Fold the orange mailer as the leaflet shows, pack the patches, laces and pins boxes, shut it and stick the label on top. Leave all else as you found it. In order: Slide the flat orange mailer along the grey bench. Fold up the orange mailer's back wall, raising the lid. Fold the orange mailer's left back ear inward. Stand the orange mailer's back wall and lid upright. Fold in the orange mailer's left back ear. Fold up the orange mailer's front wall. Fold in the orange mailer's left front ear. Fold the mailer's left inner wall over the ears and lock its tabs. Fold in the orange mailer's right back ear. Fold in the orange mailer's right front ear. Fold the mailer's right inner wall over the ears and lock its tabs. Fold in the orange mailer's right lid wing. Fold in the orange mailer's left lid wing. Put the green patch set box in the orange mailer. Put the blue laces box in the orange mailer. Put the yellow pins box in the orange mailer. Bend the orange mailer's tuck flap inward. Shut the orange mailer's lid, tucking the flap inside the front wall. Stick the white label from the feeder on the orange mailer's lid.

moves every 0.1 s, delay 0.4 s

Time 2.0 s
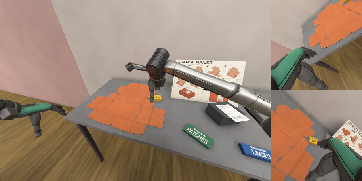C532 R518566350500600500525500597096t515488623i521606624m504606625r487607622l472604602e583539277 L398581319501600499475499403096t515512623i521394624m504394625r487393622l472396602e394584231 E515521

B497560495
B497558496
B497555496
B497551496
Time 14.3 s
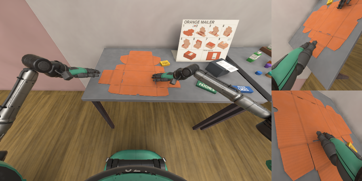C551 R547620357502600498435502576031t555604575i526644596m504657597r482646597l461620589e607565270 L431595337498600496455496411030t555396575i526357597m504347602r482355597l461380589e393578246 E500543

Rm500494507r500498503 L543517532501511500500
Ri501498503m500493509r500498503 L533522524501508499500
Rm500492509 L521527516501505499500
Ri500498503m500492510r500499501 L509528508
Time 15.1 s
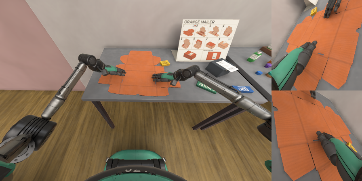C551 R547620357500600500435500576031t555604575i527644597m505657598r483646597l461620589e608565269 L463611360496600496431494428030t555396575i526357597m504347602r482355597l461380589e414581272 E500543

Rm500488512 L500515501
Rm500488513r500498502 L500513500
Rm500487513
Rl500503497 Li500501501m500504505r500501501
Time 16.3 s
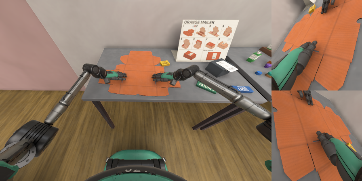C551 R547620358500600501435499576030t555604575i527643598m504655600r482644598l460623585e608565270 L463621361499600501431500427032t555396575i527355596m505342597r482354596l461380589e415584269 E500543

R493511475m505485515 L490509475i501502503m500512514
R495510468493497496500i499500500 L492509469495498503500i501503503m500513514r500503504
R497510462m510484516 L495509462i501503503m501512513l499498498
R499510458m510483517 L497509458i501503503m501512514l499498497
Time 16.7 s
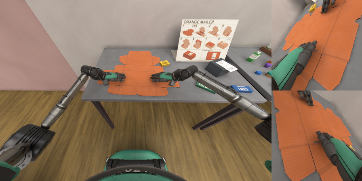C551 R544620357500600502433498574030t555604575i527643597m499655600r482644598l460622585e607565269 L461621358499600500434500425032t555396575i526355595m504342596r482354596l461380589e413585265 E500543

R500510455494498496500m509482517 L498510455i501503502m502512513
R500510454m509482517 L498510454i502503502m503513514l500501500
R501510457m510481517 L499510456i502502500m504514515r501502503
R501509461m510480518 L499510459i503501499m505515515
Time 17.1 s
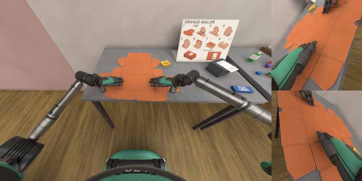C551 R542620347500600502432499573031t555604575i527644596m499656599r482645597l460622585e612564264 L459621348499600501436500423031t555396575i526356597m503344598r482355597l460377586e407587255 E500543

R501508471i501499501e506491494 L499509467i503500498m505515516r502501501e493498482
R501506481 L499508474i502500499m506516516r502502502
R501501490m507480518 L499504484i501499497
R501497494m506480518 L499499491i499500501m507516516
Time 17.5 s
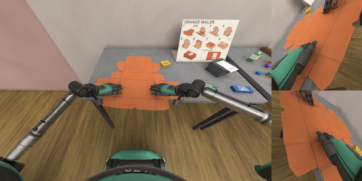C551 R542620331500600502431499573031t555604575i526644596m503655599r482645597l460622585e619560254 L459621331499600502437501422031t555396575i526356597m502344599r482355598l460377585e400586242 E500543

R501495497i500501500m504481517 L499495495i498500501m507516516
R501495498 L499493497i498500502m506515514
R501498498m502485512 L499496498i499501502m504514512r499497496
Ri499500500m502490508 L499499499i500500501m501510508
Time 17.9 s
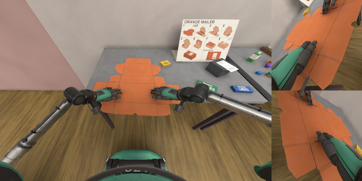C551 R542619323501600501431500573028t555604575i527643597m508652603r482645597l460622585e622556251 L459620321499600501437500422030t555396575i529356594m503346601r483357600l460378585e397585234 E500543

Rm501492506 Lm501507506
Rm500494505 Lm500506505
Rm499495504 L499502499m499505504r499496496
R500498495498498499500m498496503 L498493501m499504503
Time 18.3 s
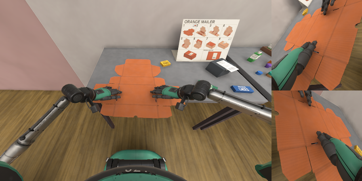C552 R542616322502600499431502572025t555604575i527644597m511644611r482645597l460622585e622555251 L459617320498600499436498423026t555396575i527356596m509353609r484360603l460378585e396584236 E500543

R498492491498495500500m497497502 L497482505m498503502
R495493483500490502500m496498502 L490481518501503498500m498500500r499497496
R492498476502485504500m494505496 L482490532504507495500m497493494r500498497
R490504470503482505500m496509492 L475500542507509494500m497492493
R489505469503481505500m498509491 L473504547508509493500m498493493r500497497
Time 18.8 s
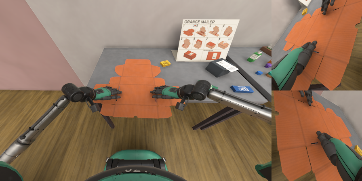C552 R542616322502600498430503572025t555604575i526644597m511645610r482645597l460622585e622555251 L459617320497600498436496423026t555396575i527356597m509354609r483358601l460378585e396584237 E500543

R489506469503481505500 L473506549508509493500
R490506470503482505500 L472506550508509493500r500498497
R492509475503485505500m500501499 L472507550509509493500r500499499
R494513481502488504500 L472507549509509493500r500501500
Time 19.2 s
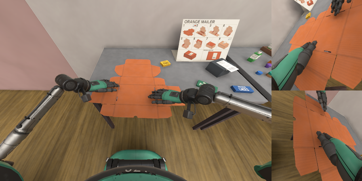C552 R539615313498600501418498557027t555604575i526644597m504647608r482645598l460622585e624550247 L452611332502600502430503429028t555396575i527356597m505351606r483357600l460378585e395582242 E500543

R497517489501493502500 L472508549509509493500r500501501
R499518496 L473508549508509493500
R500517499 L479513541507507495500
R500516500 L487518531505505497500
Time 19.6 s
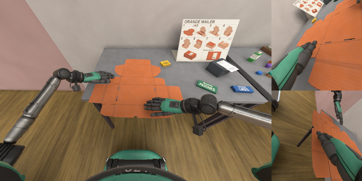C552 R535617301490599504407489534029t555604575i526644597m504653602r482645598l460622585e626547243 L442614352514598512422519440030t555396575i527356597m504347602r482354597l460378585e399581253 E500543

R500514500 L500523520503503499500
R500513500 L512523513
R500508499 L523519511
Rr501499502 L531510513
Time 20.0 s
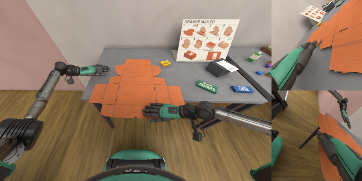C552 R534623298488599505405487528030t555604575i526644597m504654601r482645598l460622585e626550243 L433616370526595520419532452030t555396575i527356597m504347602r483355597l460378585e408577271 E500543

L537504515
Rr500498502 L539502516
R500501501r500498502 L539501516
Rr499498502 L538501516
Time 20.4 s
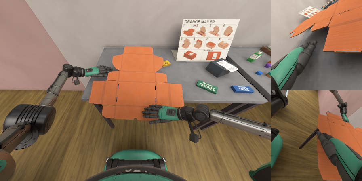C552 R534629298488599505405487528030t555604575i526644597m504653602r482646596l460622585e625552243 L437625378529593522417536457030t555396575i527356597m504347602r483355598l460378585e416573280 E500543

R500497500 L536501515
R500491500 L532501514
R500485500r499498502 L522501510
R500480500 L511500504
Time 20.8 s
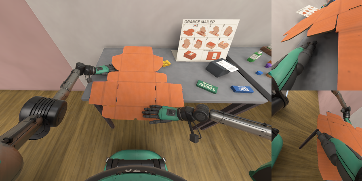C552 R534629298488599505405487528030t555604575i526644597m504653602r483646596l460622585e625552243 L452626385528593522417535456030t555396575i527356597m504347602r483355598l460378585e425571286 E500543

R498475501
R497473502500502500500r500501499
R493479506500507501500
R488490511501514502500
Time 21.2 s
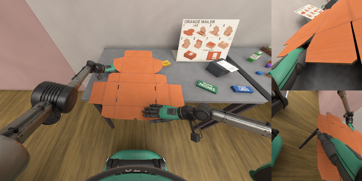C552 R534626298488599505405487528030t555604575i526644597m504653602r482644598l460622585e625551243 L466627390528593522417535456030t555396575i527356597m504347602r483355598l460378585e436561295 E500543

R484498514502518502500
R482501515502519502500
R481501515502519503500
R481501515502519503500e488529505
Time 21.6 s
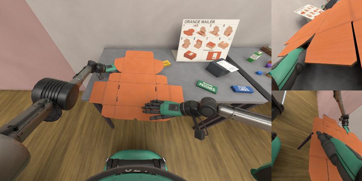C552 R533617299488599505406487530030t555604575i526644597m504653602r482644598l460622585e626547243 L466627390528593522417535457030t555396575i527356597m504347602r483355598l460378585e437559296 E500543

R481501515503520503500e484533505 L500499500e500500500
R481502516503520502500
R481502516503520502500
R481502516502519502500
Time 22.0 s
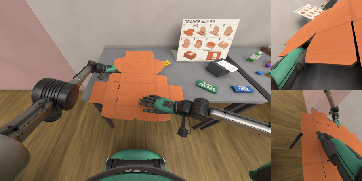C552 R526616305487599510418483555030t555604575i526644597m504653602r482644598l460622585e623556245 L466627390528593522417535457030t555396575i527356597m504347602r483355598l460378585e437560295 E500543

R484505513502517502500
R488511509502513501500
R493517505501508501500
R497520502
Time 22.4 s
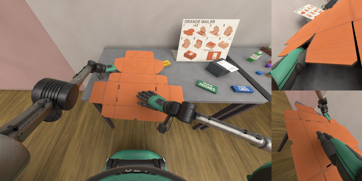C552 R518616312487598517437478575030t555604575i526644597m504653602r482644598l460622585e615570246 L466627390528593522417535456030t555396575i527356597m504347602r483355598l460378585e437560295 E500543

R499520500
R500518499
R500519499
R500521499i500499501
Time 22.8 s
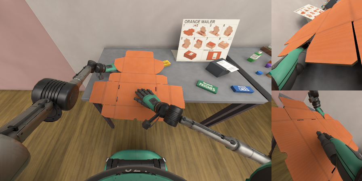C552 R513620317488597521453476585030t555604575i526644597m504653602r482644598l460622585e606581245 L466627390528593522417535457030t555396575i527356597m504347602r483355598l460378585e437560295 E500543

R501519499i501498502r501497504
R501515498m502495506
Ri501495506m502494507r502495506l500501500
Ri501496505m502494508l500501500
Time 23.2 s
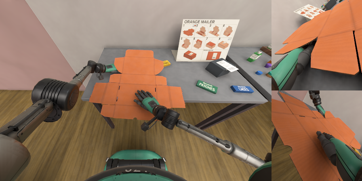C552 R512626318487596524454473585032t555604575i526645595m504657597r482647594l460622585e605583243 L466627390528593522417535457030t555396575i527356597m504347602r483355598l460378585e437560296 E500543

R501510498i501495506m502490512r502494508l500499502
Rm502489513r502493508 L503493499499501498500
Ri501494507m502491511r502493509l501498502 L508483493498503494500
Ri501494507m502490511r502493508l501497503 L512476487496506492500
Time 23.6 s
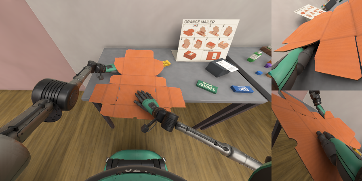C551 R512628318486595526455470584034t555604575i526648591m503659595r481649592l460623584e604584241 L466627390528593522417536457030t555396575i527356597m504347602r483355598l460378585e437560296 E500543

Ri501494507m502489512r502492509l500498502 L511474481494509492500t501500499
Ri501494507m502489512r502490510l500500499 L508475477491511493500
Ri501494507m502488514 L504481475487512496500
Ri501493507m502487514r502490510 L501485475485512499500t504501499
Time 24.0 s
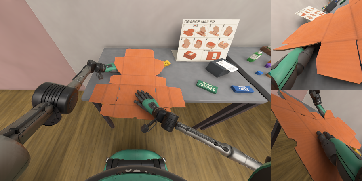C552 R512628318486595527455469584033t555604575i527647593m504658596r482648594l460623585e604584241 L467624389532592521418538458030t555396575i527356597m504347602r483355598l460378585e434565293 E500543

Ri501493508m502488513r502491509 L500487476484511502500
Rm502487514r502491510 L500489476484510503500
R502513496493499496500i501493508m502486514r502491510l500500501 L500489478484508505500t504500498
L500490479483507507500
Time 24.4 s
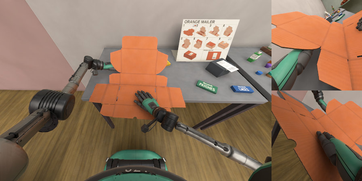C552 R512628318485595527455469584032t555604575i527646594m504656598r482647595l460622586e604584241 L471615381542590508417542464029t553396575i527356597m504347602r483355598l460378585e431567291 E500543

Ri501492508m502486514 L500490480483506508500t504501499
Ri501492508m502485514r502491509 L501491479483506507500
Rm502485514r502491509l500500499 L501492477484506507500
Ri500492509m502485514 L501493474483505506500t505502500
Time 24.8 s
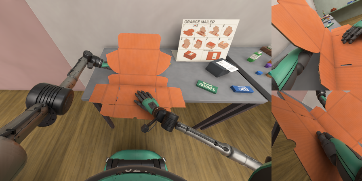C552 R512628319485595528455468583031t555604575i527644595m504656599r482646596l460623585e604584241 L471610369538590479410531469029t554396574i527356597m504347602r483355598l460378585e431563293 E500543

Rm502485514 L501494470483504506500
Rm502485515 L502495468483503506500t505502500e490517489
L503496466489503508500
Rl500500501 L503498466496503511500t504502501e476526478
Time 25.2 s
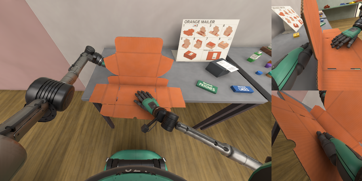C552 R512627319485595528455468583030t555604575i527643596m504654600r482645598l460622586e604584241 L470606359526585455405513472029t554395574i527356597m504347602r483355598l460378585e433559295 E500543

L503501471505504511500e474520479
Rm502484515 L504503480511506509500e478512483
L504504487514508508500t498499500
Ri500493507r502492508 L504506492515508507500t497499500i502502502
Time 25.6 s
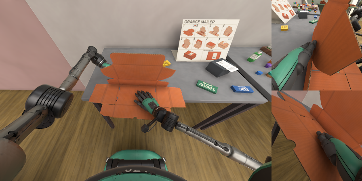C552 R512627319485595528455468583030t555604575i527644597m504654601r482644598l460623585e604584241 L471603346515576437403498475029t556396573i527356597m504347602r483355598l460378585e429566291 E500543

L503507496515509507500t497499500
L503508497515511507500i502502501m503501502
Rm503484515r502493508 L504510496513512507500i503503503m503502502
Ri501493507m503483515 L504513495511511507500i504503503m504502502
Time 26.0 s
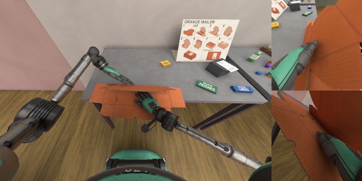C551 R512627319485595528455468583030t555604575i527643597m504654601r482644598l460623586e604584241 L471604337500584446403487480032t559397574i526355596m503346601r483355598l460378585e420573283 E500543

L503516494506509506500i505502503m505503504
Rr503494507l500500499 L503519492i505503505m506503504
L503517493499505506500i506504506
Rr503494506 Li506506508m507504505
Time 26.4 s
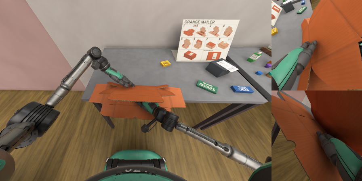C551 R512627319485595529455468583030t555604575i526643597m504654601r482644598l460623586e605584241 L471605338489594467402484486032t556396574i523354592m502344600r483355598l460378585e417574280 E500543

Rr503494506 Lt499500500i507508510m508506507
Ri501494506 Li507509511m508507508
Rm504484515l500500501 Li508509511m508508509
Rr503495504 Li508510512m508508509
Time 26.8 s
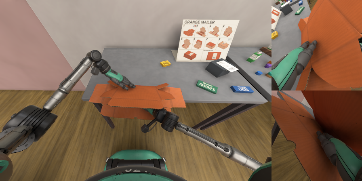C551 R512627319485595529455468583029t555604575i526643597m504653602r482644599l460622585e605584241 L472608337489596475402486487035t556396574i523351589m501343597r483355598l460378585e415576278 E500543

Ri501495505r503495504 Lt501500500i509511512m509508509
Rr502495504 Li509512513m509509509
Rr502496503 Li509515515m509509510
Rm503484514r502497501l500500499 Li509515515m508509510
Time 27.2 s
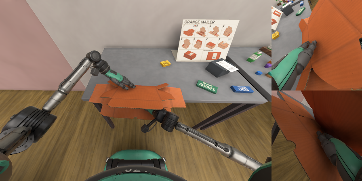C551 R512627319485595529455467583029t555604575i527642598m504653602r482643600l460623585e605584241 L472608337491596476402487486033t555396574i524352590m502344598r483355598l460378585e414576277 E500543

Ri501496505r502498500 Li509515515m508509509
Rr502498500 Li508515515m508509509
Rr501498500 Li508513514
Ri500495506r501500499 Li508514514
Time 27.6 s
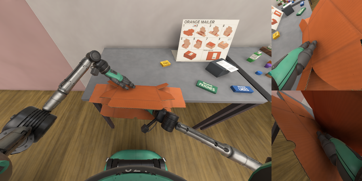C551 R512627319485595529455467583029t555604575i527643598m505653602r483644599l460623586e604584241 L472608338491597475402487485032t556396574i525353592m504345600r483355598l460378585e414576277 E500543

Rm503483516r500501498 Li507515515
Ri500493507r500498503l500500501
Ri500491508m503482517r499499502 Lm507508509
Ri500492507r499499503
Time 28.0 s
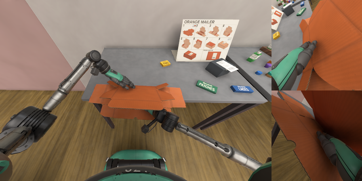C551 R512628318485595529455468583030t555604575i527644596m505654601r484644596l460622585e604584241 L472607338491597475402487485031t556396574i527354594m505347602r483355598l460378585e414576277 E500543

Ri501494506m503481517 Lm506508508
Rm503481517r499499503 Li507515515m506510509
Rm503481518r499499502 Li507516515
Rr499498503l500500499 Lm506508508
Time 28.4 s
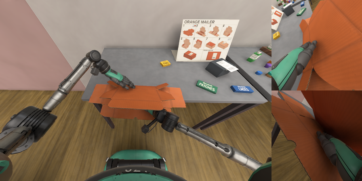C551 R512628318485595528455468583030t555604575i527644596m504655600r483645596l460623585e605584241 L472607338491597475402487485031t556396574i527355595m505347602r483355598l460378585e414576277 E500543

Rr499499501 Li508515514
Ri501494507 Li508516514m506507507
Rr500498502
Rm504481517r500498502 Li507517515
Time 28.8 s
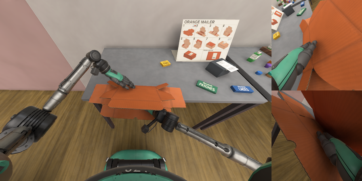C551 R512628318485595529455468583030t555604575i527644596m504654601r482646597l460623586e604584241 L472607338491597475402488485030t556396574i527355595m505347603r483355598l460378585e414576277 E500543

Rr500499501 Li507518516
Lm506507506
Rr499499500 Li507518516
Rm504481516r499499499 Li507519516
Lm505507507
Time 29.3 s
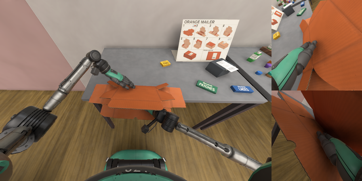C551 R512627318485595529455467583029t555604575i527643597m504654602r483644598l460623585e604584241 L472607338491597475402488485030t556396574i527356596m505348603r483355598l460378585e414576277 E500543

Rr499500499 Lm505508508
Ri500495505r499500498
Rr499501497 Li507519516m505507507
Rr499502496 Lm505506507
Rr499502495 Li507520517m505506506
Rr499503494 Lm505505505
hold
Rm504480518r501499502 Lm505504505
Rr501499503 Lm505504504
Rr501498504
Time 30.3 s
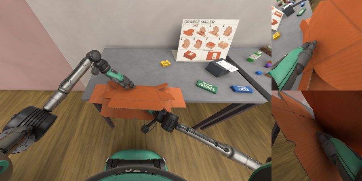C551 R512627318485595529455468583030t555604575i527644597m504654601r482646596l460623585e604584241 L473607338492597475402488485029t556396574i527356596m505348603r483355598l460378585e415576278 E500543

Rm504479519 Lm505504504
Rr500498502
Rr500499501 Li508521518
Rm504478519r500499501 Lm505503504
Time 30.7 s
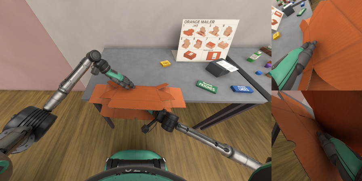C551 R512628318485595528455468583030t555604575i527644596m504654601r482647595l460623585e604584241 L472607338491597475402488485030t556396574i527356596m505347603r483355598l460378585e415576278 E500543

Rr500499502
Rr500498502 Lm505503503
Rr500499501
Ri501494507m504478519r500498502 Lm505503503
Rr500498502 Li507522518m505502502
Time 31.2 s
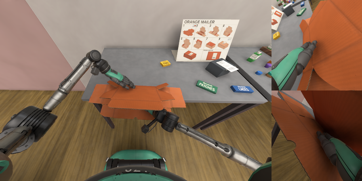C551 R512627318485595529455468583030t555604575i527644596m504654601r482646596l460623585e604584241 L472607338491597475402487485030t556396574i527356596m505347603r483355598l460378585e414576278 E500543

Rm504477519
Ri500495506 Lm505502501
Ri500495505 Lm505502500
Lm505501500
Lm505501500
Ri500494505 Lm504501499
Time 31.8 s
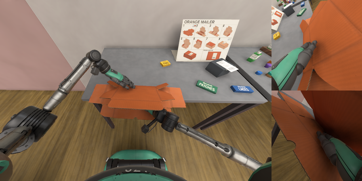C551 R512627318485595529455467583029t555604575i527643597m504654602r482645597l460623585e604584241 L472607338492597475402488485029t556396574i527356597m505348604r483355598l460378585e414576278 E500543

Lm504500497
Lm504499496
Ri500495505 Lm504499496
Lm503498495
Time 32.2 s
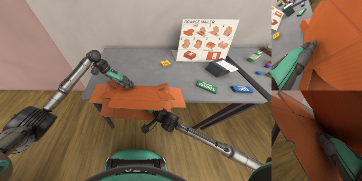C551 R512627318485595529455467583029t555604575i527643597m504653602r482645597l460623585e604584241 L472607338492597475402488485029t556396574i527356597m505348604r483355598l460378585e414576277 E500543

Ri500496505 Lm501500499
Li509523519m498499500
Ri500495506 Lm497498500
Lm497499501
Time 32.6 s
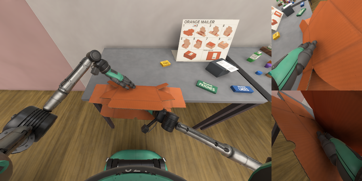C551 R512627319485595529455468583029t555604575i527643597m504653602r482645597l460623585e604584241 L472607338491596475402488486030t556396574i526356596m507346600r483355598l460378585e415576278 E500543

Rm504478519 Lm498503504
Rr500499502 Li510524520m499503504
hold
hold
